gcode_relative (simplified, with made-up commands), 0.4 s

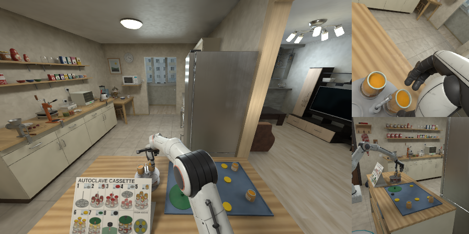R 750 346 167, 0 0 -100, 91 41 0, 59, tips 21 26 176, 34 106 178, 9 107 178, -14 57 89, -31 55 83. Base. Camera 36 158 819, 93 0 -37, 0 -100 0

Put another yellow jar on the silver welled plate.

G91 G1 X-16.7 Y-64.6 Z45.3 A0.0 B0.0 C0.0 S58.7
M100 (ring) 0.1 -0.2 3.1
